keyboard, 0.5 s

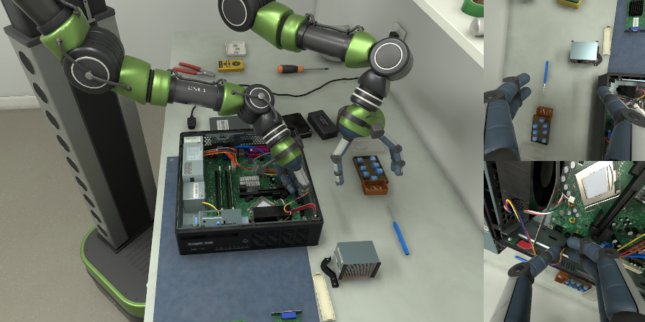R 138 693 606, 33 93 -12, -48 28 83, 9, tips 0 -14 146, 12 13 147, -12 12 147. L 269 580 551, 23 88 -41, -97 21 -8, 104, tips 0 61 146, 12 -60 147, -12 -60 147. Camera 1578, 0 70 71, 100 0 0

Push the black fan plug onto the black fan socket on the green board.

R> a3 r4 w8 x1
